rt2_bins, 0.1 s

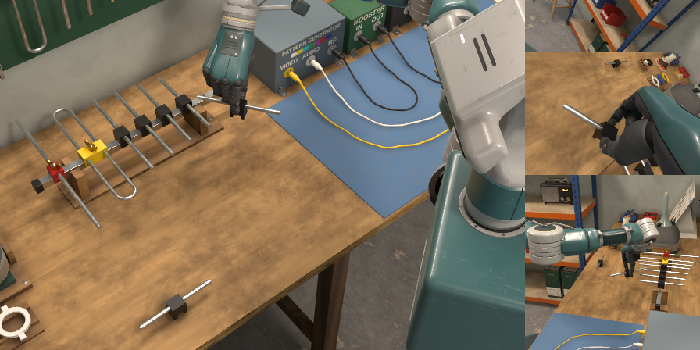R 478 -363 153, 1 1 -100, 0 100 1, 8, tips 16 30 124, 16 62 125, 6 45 63, -10 42 56, -22 41 51. Base. Camera 145 559 1086, 19 -63 -76, -96 -30 0

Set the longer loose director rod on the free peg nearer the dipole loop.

0 139 120 128 129 128 114 255 128 128 128 128 128 128 128 128 128 128 128 128 128 128 128 128 128 128
